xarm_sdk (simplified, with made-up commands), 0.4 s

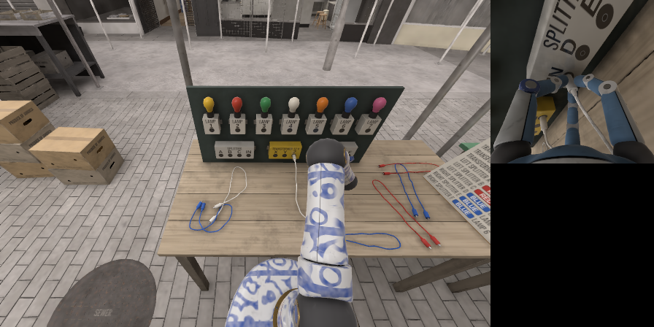R 711 -243 101, 91 0 -41, -41 1 -91, 13, tips 0 -16 145, 10 6 146, -13 9 146. Base. Head 0 46. Camera 20 151 775, 70 0 -72, 0 -100 0
arm.set_servo_cartesian([711.0, -242.7, 101.1, -114.2, 0.6, -90.3])
arm.set_gripper_position(80)
arm.move_thumb(0.0, -15.7, 144.8)
arm.move_index(10.4, 5.9, 146.0)
arm.move_middle(-13.5, 9.2, 145.6)
base.move(0.0, 0.0, 0.0)
head.move(0.1, 45.8)

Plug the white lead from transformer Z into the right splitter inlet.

arm.set_servo_cartesian([712.2, -241.6, 100.4, -114.3, 0.6, -90.2])
arm.set_gripper_position(191)
arm.move_thumb(0.0, -26.8, 145.8)
arm.move_index(22.6, 12.7, 146.2)
arm.move_middle(-21.1, 13.0, 146.6)
base.move(0.2, -0.1, 0.0)
